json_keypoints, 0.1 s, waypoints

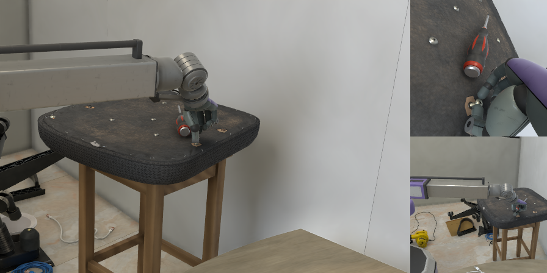R 559 734 210, 18 4 -98, -20 98 0, 0, tips 18 35 104, 19 61 104, 6 36 87, -9 31 79, -18 32 70. Camera 964 -712 783, -24 90 -35, 96 28 7
{"arm": {"points": [536.6, 730.0, 328.1, 560.6, 724.5, 210.2, 556.6, 744.1, 210.2], "thumb": [17.7, 35.1, 103.7], "index": [19.0, 60.8, 104.2], "middle": [5.9, 35.8, 86.5], "ring": [-8.6, 31.3, 78.6], "little": [-18.0, 32.2, 70.1]}}

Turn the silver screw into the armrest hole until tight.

{"arm": {"points": [537.4, 730.4, 327.0, 560.2, 724.1, 208.9, 556.8, 743.9, 209.0], "thumb": [17.6, 35.4, 103.2], "index": [19.2, 58.4, 103.1], "middle": [5.8, 36.0, 86.8], "ring": [-8.9, 31.1, 78.1], "little": [-17.6, 32.4, 70.3]}}
